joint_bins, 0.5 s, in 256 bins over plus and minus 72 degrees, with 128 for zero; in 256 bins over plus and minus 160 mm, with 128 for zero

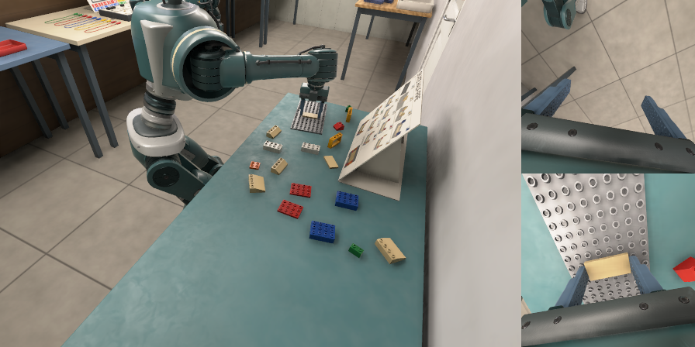R joints 90 14 -111 73 -84 71 8, 526 -61 24, 0 -1 -100, 76 -65 1, 63. L joints 106 104 -98 130 -88 98 -153, 273 420 153, 0 0 -100, 0 100 0, 110. Torso joints 321. Base. Camera -164 -939 632, 36 66 -66, 90 -43 5

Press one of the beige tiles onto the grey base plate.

129 128 128 129 128 128 129 164 128 128 128 128 128 128 128 255 128 128 128 128
